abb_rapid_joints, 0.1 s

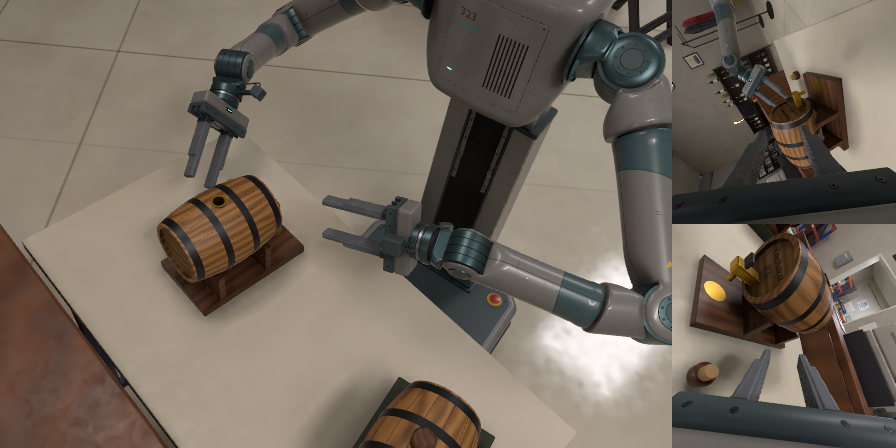R joints -15 45 12 127 -123 42 -63, 558 -365 103, 84 38 -40, 53 -38 76, 46. L joints 51 40 -68 120 -96 26 -130, 527 -62 185, 16 -96 -25, 27 28 -92, 57. Torso joints 752. Base. Camera 1166 328 1101, -54 -32 -78, -59 80 8
T_ROB_R: MoveAbsJ [-14.9,44.6,11.6,127.0,-123.4,42.3,-63.2], vmax, fine, tool0;
T_ROB_R: g_MoveTo 45.9;
T_ROB_L: MoveAbsJ [51.4,40.2,-68.0,119.5,-96.3,25.5,-129.8], vmax, fine, tool0;
T_ROB_L: g_MoveTo 56.5;
Set_torso [752.4];
Set_base [0.0,0.0,0.0];

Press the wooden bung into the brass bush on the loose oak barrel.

T_ROB_R: MoveAbsJ [-17.9,46.9,17.2,126.6,-110.2,51.4,-48.7], vmax, fine, tool0;
T_ROB_L: MoveAbsJ [54.5,43.0,-67.5,122.5,-80.2,32.9,-146.6], vmax, fine, tool0;
Set_base [0.0,0.1,0.0];
